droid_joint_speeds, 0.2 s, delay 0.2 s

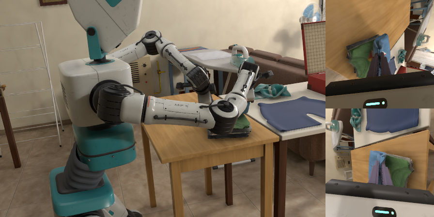R joints 74 21 -62 70 85 -60 -116, 654 18 149, 34 66 -67, -26 -61 -75, 7. L joints 111 -5 -115 87 78 -101 57, 530 68 149, 52 56 -64, 26 61 75, 7. Torso joints 278. Base. Camera -123 -1104 582, 33 89 -31, 92 -37 -9

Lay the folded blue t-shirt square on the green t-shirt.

[-0.12, 0.09, 0.01, 0.08, 0.00, 0.07, -0.11, 0.95, -0.07, -0.11, -0.09, -0.04, -0.02, 0.04, 0.11, 0.96, 0.001, 0.000, 0.000, 0.00]
